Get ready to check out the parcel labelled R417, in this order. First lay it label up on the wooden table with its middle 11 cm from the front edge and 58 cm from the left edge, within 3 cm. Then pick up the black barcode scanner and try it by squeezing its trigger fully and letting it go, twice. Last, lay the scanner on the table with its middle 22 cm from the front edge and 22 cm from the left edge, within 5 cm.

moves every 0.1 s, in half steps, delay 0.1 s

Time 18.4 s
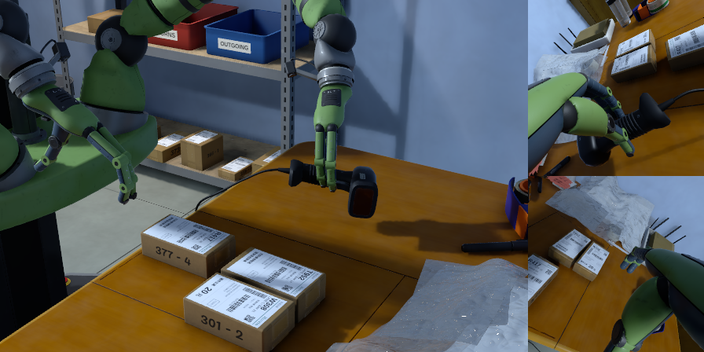C526 R431621491500600500584500446118t515453628i523630631m507630631e321532525 L527644552508600494512505599043t520482647i525429647m509419651e496558663

hold
Lm500490500
Lm501485501
Lm501484501
Lm501487500
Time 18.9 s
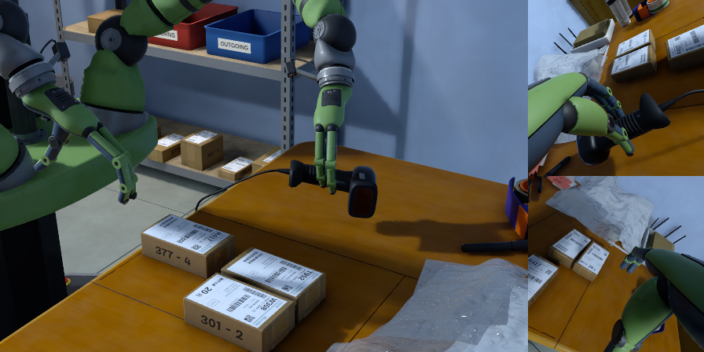C526 R431621491500600500584500446118t515453628i523630631m507630631e321532525 L527644552508600494512505599048t520481647i526429647m509407652e496558663

Lt501491500m500497499
Lm500503499
hold
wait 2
Lm497506498
Lm497515499
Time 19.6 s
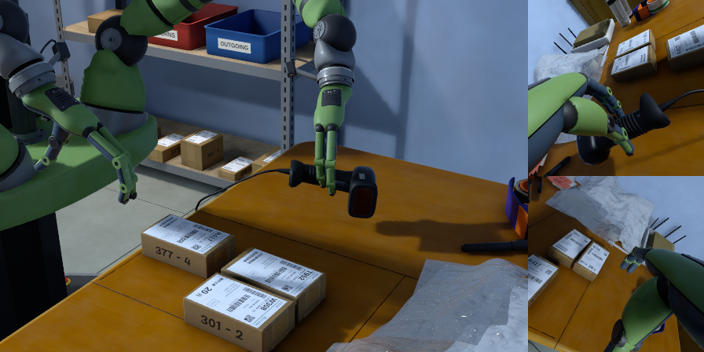C526 R431621491500600500584500446118t515453628i523630631m507630631e321532525 L527644552508600494512505599050t520481647i526428647m509404651e496558663

Lm499515499
Lm501514499
Lm501515497
Lm501515497
Lm500515496
